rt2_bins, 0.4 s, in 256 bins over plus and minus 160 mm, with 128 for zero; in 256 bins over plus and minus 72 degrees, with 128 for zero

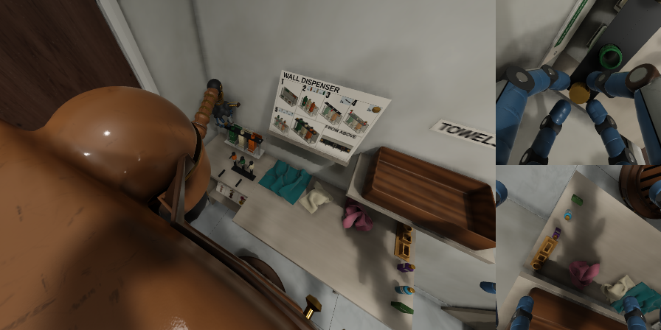R 487 -454 468, 0 0 -100, 0 100 0, 195, tips 0 -110 179, 109 0 179, 0 109 179, -109 0 179. L 625 815 199, 17 4 -98, 5 -100 -3, 35, tips 0 27 178, 27 0 179, 0 -27 179, -27 0 179. Base. Head 45 53. Camera 88 53 946, 42 42 -80, 71 -70 0

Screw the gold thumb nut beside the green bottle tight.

0 128 128 128 128 128 128 0 128 128 128 128 128 128 128 128 128 128 128 128 128 128 128 127 131 126 225 128 123 128 122 128 128 128 134 128 133 128 127 128 128 128 128 128
